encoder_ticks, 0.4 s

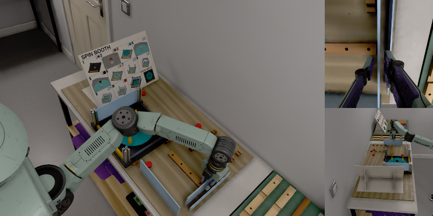R joints -12 112 90 77 69 94 -67, 738 -280 96, 1 0 -100, 1 -100 0, 21. Torso joints 609. Base. Camera 240 -448 1023, 49 47 -74, 76 -64 9
1914,3320,3077,2925,2834,3121,1291,21,609,0,0,2048

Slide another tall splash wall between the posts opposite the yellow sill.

1915,3318,3076,2921,2831,3122,1294,0,609,0,0,2048
